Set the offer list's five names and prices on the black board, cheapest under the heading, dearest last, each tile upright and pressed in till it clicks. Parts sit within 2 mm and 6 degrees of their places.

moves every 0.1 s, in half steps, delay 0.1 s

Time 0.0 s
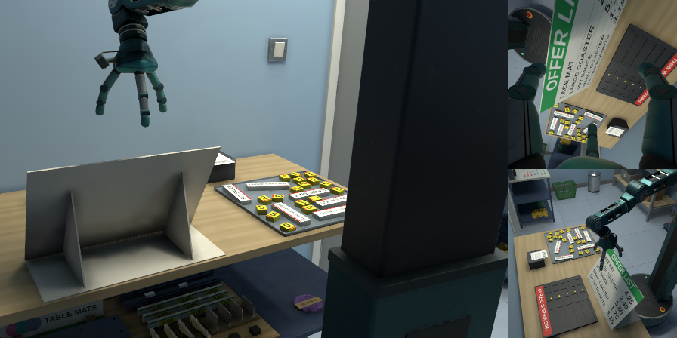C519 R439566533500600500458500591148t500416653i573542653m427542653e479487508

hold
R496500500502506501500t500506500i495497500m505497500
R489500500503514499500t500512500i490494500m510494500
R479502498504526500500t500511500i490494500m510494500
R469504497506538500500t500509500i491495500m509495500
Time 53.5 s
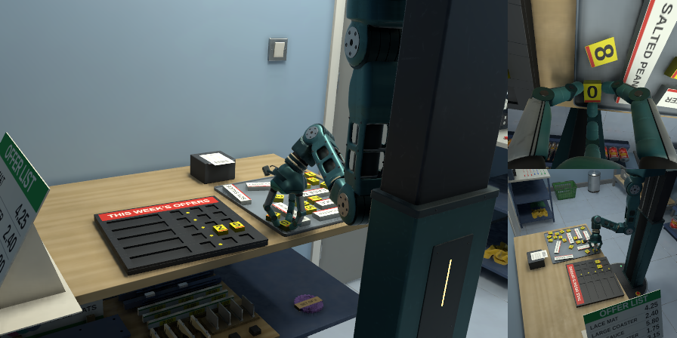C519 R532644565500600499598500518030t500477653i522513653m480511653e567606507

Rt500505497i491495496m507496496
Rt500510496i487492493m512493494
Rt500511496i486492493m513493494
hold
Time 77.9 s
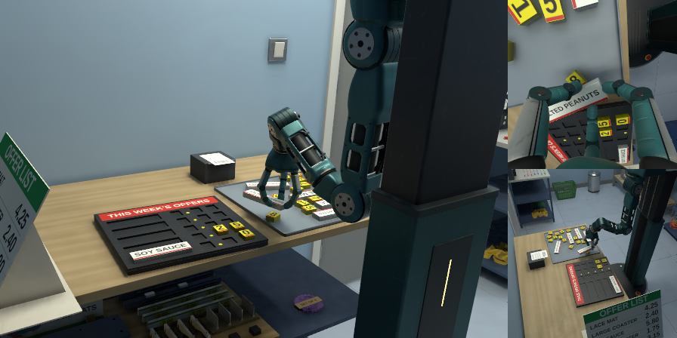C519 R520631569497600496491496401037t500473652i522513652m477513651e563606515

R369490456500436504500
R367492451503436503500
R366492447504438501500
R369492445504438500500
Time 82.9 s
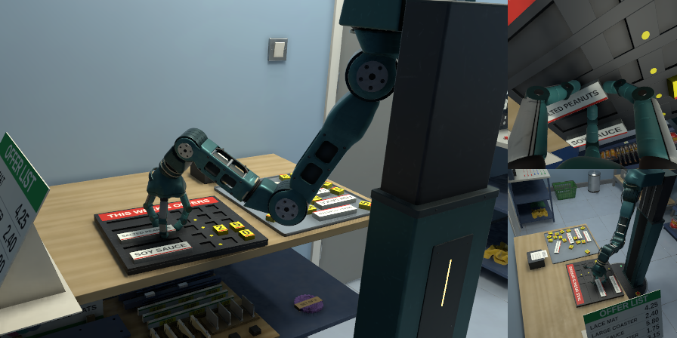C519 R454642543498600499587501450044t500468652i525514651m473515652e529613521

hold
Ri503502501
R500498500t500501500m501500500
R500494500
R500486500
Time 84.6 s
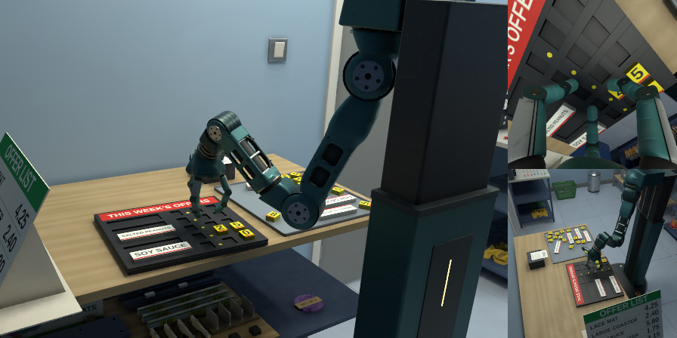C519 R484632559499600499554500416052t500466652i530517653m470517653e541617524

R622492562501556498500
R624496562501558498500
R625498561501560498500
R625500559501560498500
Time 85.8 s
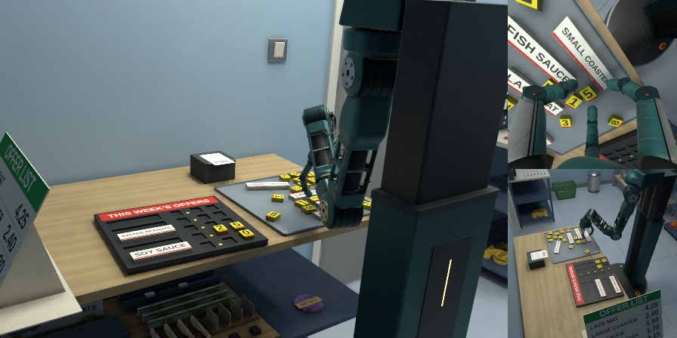C519 R565634592499600499431499428052t500466652i530517653m470517653e562619532

R574514526501536496500
R551514517501526496500
R532512510501516498500
R518514505501508498500
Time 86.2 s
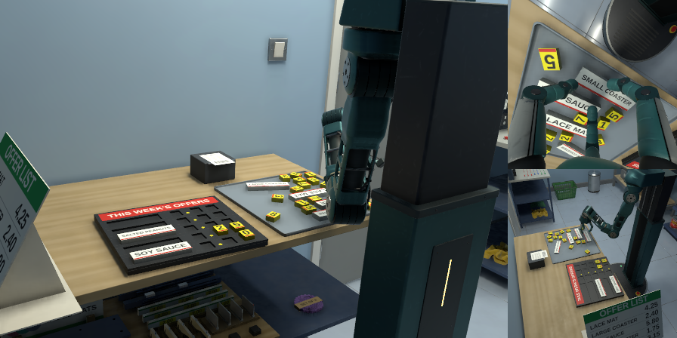C519 R579637597500600499415499447052t500466652i530517653m470517653e565618535

R506516502
R500512500
R500508500
R500506500
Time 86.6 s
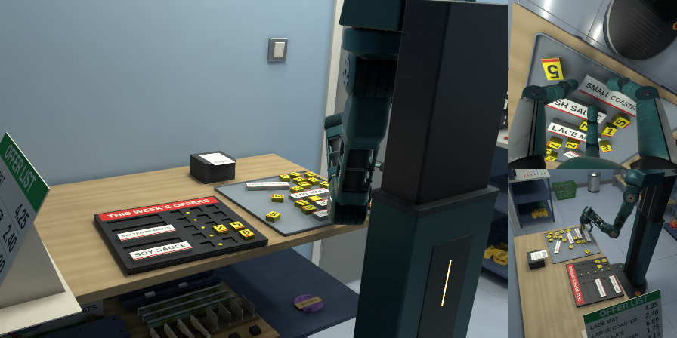C519 R580640597500600500414500449052t500466652i530517653m470517653e565619533

hold
hold
hold
R498502499502500501500
R497504497502502501500
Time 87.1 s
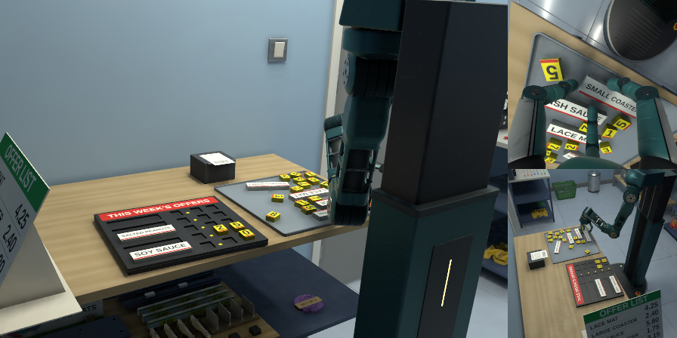C519 R580640597500600500414500449052t500466652i530517653m470517653e565619533

R497510497
R498518499
R500518500
R500514500
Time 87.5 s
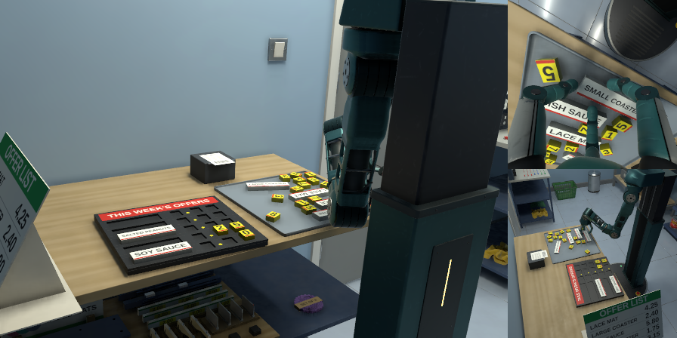C519 R580643597500600500414500449052t500466652i530517653m470517653e565619531

R500508500
hold
hold
Rt500502501i497498500m503498500
Rt500507501i492495500m508495500
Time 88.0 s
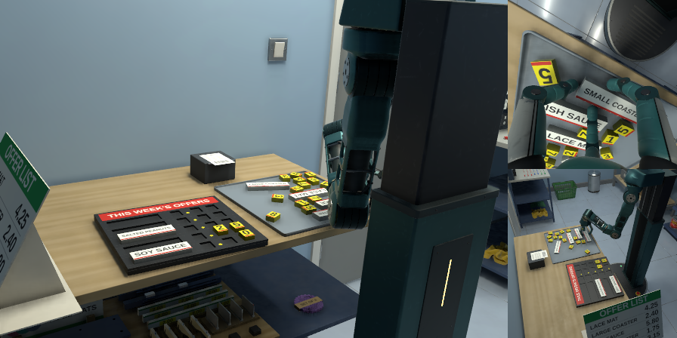C519 R580645597500600500414500449051t500466652i529517653m471517653e565619530

Rt500503500i498499499m502499499
Rt500506498i492495497m508495497
Rt500511496i485491494m515491494
Rt500517493i478487490m522488490
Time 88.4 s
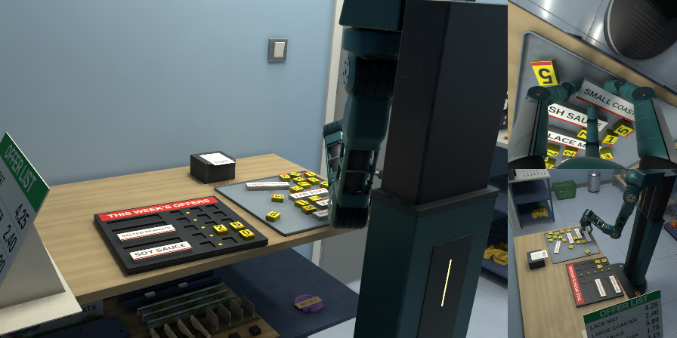C519 R580645597500600500414500449039t500472652i524514652m476514652e565619530

hold
R500494500t500514494
R500486500
R500478500
R499472502
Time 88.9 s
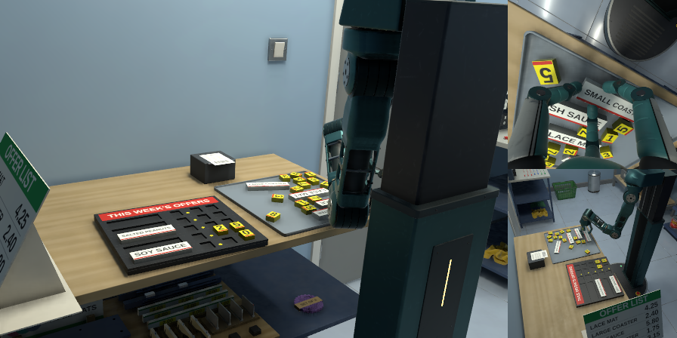C519 R580643597500600500414500449037t500473651i524514652m477514652e565619532

R490470509503502503500
R476474517507506509500
R459480529512508513500
R441484542514512518500
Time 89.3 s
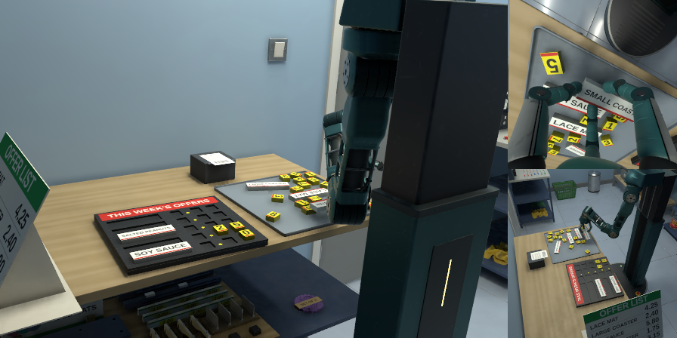C519 R576637600496600505412499452037t500473651i524514652m477514652e564618536

R424484552518516526500
R411480560523520530500
R400480565523522535500
R393482566523524541500
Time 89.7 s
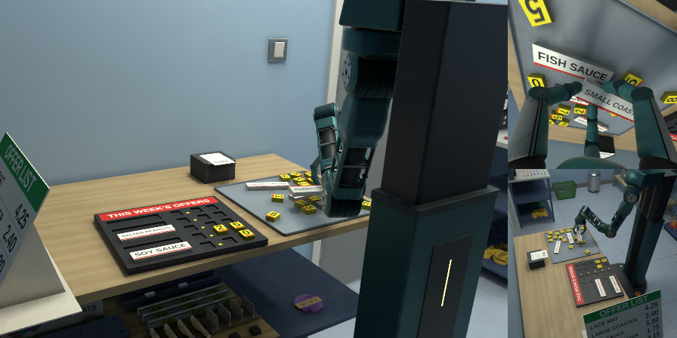C519 R559633612479595521408488463037t500473651i524514652m477514652e561616543

R390484565521524545500
R388488562518526548500
R384490556513528550500
R380490550508532552500
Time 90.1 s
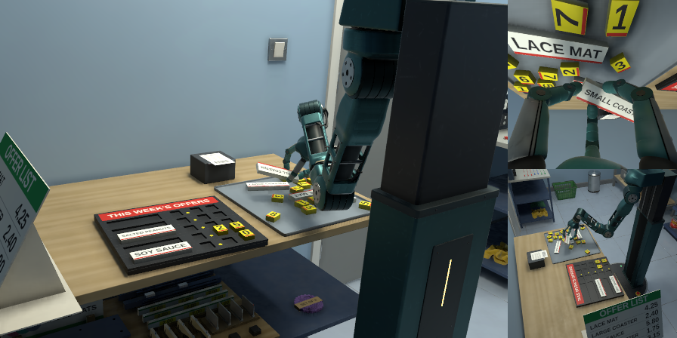C519 R534630627456580540410462477037t500473651i524514652m477514652e556614547

R377488541503534555500
R375486531496536554500
R373482513491540552500
R370478499485544550500
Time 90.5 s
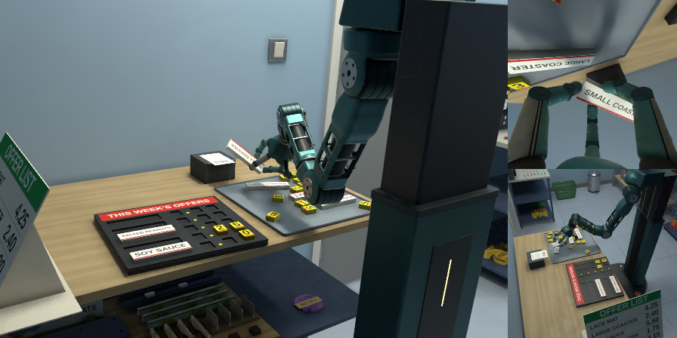C519 R506626636441559555428430498037t500473651i524514652m477513652e549611550

R369482489477548549500
R369488480471548547500
R369498473468550544500
R371508468465552540500
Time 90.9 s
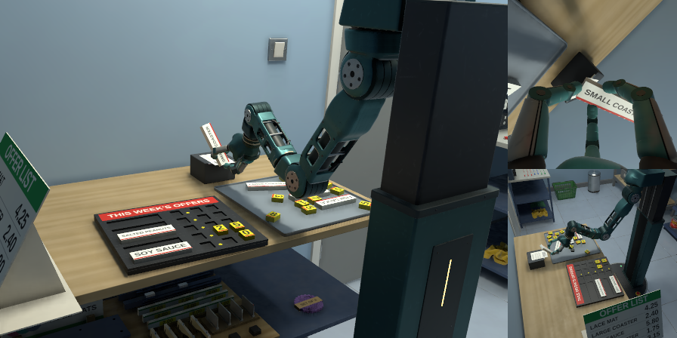C519 R478623634444549567462413532037t500473651i524514652m477513652e536606552

R376512455460554536500
R381512442453554533500
R392514424446556529500
R405514412442558523500
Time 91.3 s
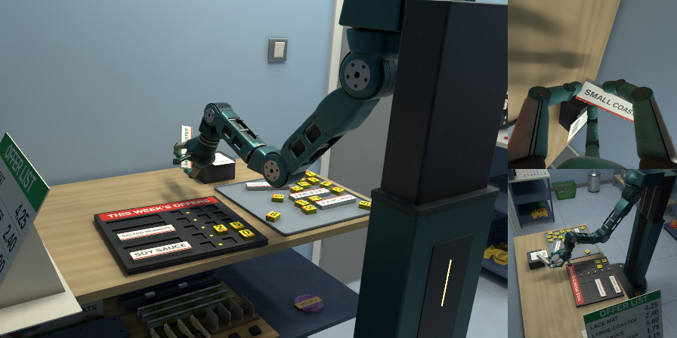C519 R451626623459558571505424565037t500473651i524514652m477513652e520598552

R418512400440556516500
R430510392441554509500
R439510385442552506500
R447510381445550503500
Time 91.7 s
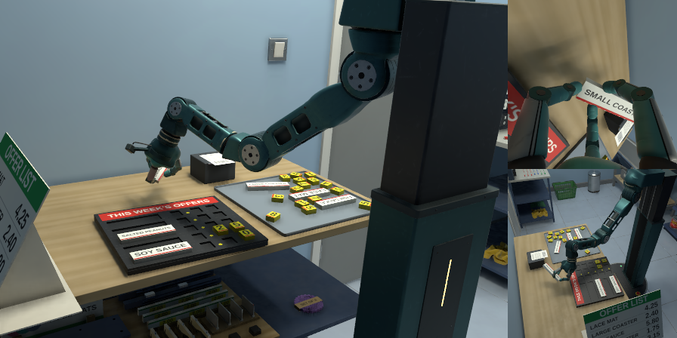C519 R434629601479582553544459580037t500473651i524514652m477513652e507587549

R454512380447550499500
R462514381450548496500
R468514387456544496500
R474514400463540496500
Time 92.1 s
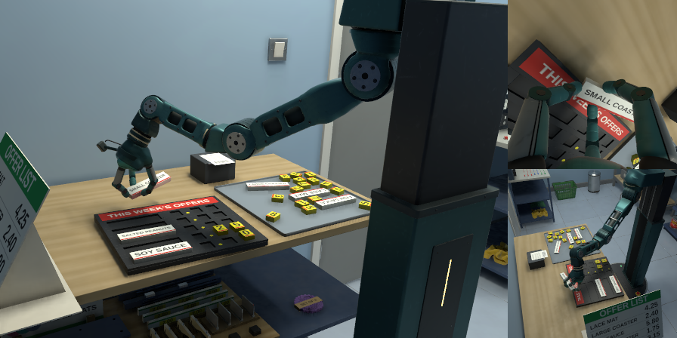C519 R424632574494597523572488569037t500473651i524514652m477514652e499581543

R478514417471534497500
R485512432477526498500
R490512453484518498500
R494514470490512498500
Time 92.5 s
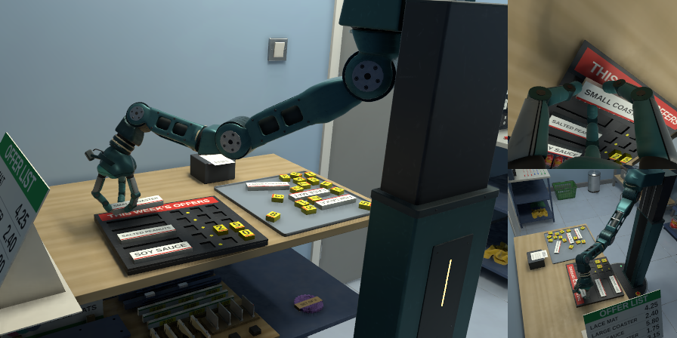C519 R420635556499600504586499552037t500473651i524514652m477513652e497580539

R497514486
R500516496498500499500
R500514500
R499508502t500513496i479489490m521489490
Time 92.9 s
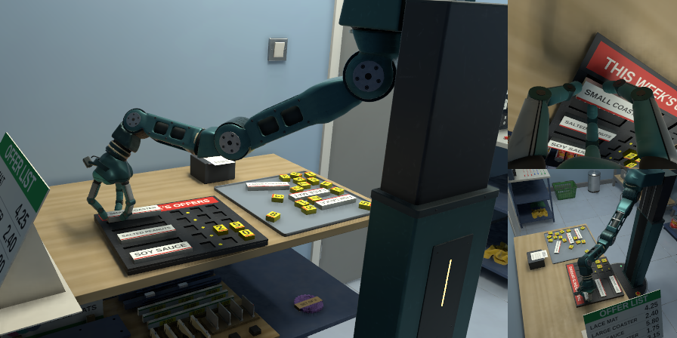C519 R419639553501600500587499549037t500473651i524514652m477513652e496580539

hold
R499500502
hold
hold
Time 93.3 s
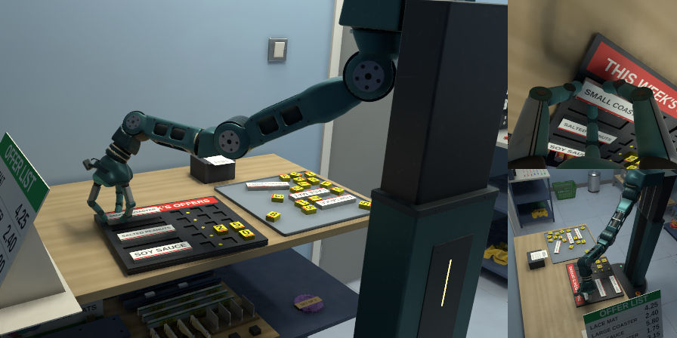C519 R419640553500600500587500549037t500473652i524514652m477513652e496580539

R502502501
R504506500501500498500
R504506500t500513495i479489490m521489490
R502504501i479489490m521489490
R500504500i479489490m521489490
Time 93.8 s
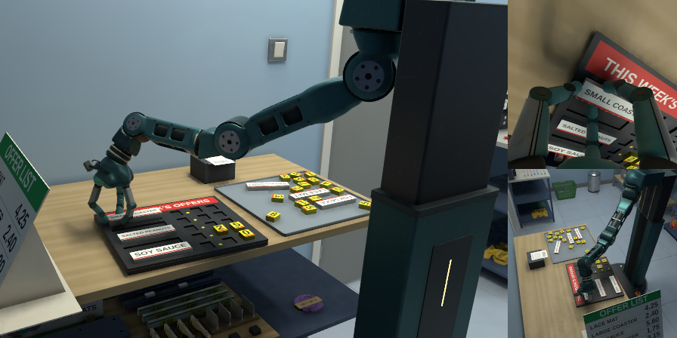C519 R420641553501600501587499549037t500473652i524514652m477513652e497580539

R500506500i479489490m521489490
Ri479489490m521489490
R500504500i479489490m521489490
Ri479489490m521489490
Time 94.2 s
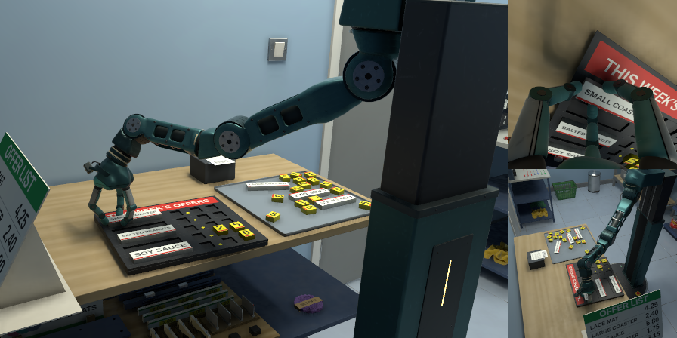C519 R420642553501600500587499549037t500473652i524514652m477513652e496580539

Ri479489490m521489490
Ri479489490m521489490
Ri479490490m521489490
Rt500510496i484492493m516492493
Rt500503499i494497498m506497498
Rt500499500i501500500m499500500
Rt500499500
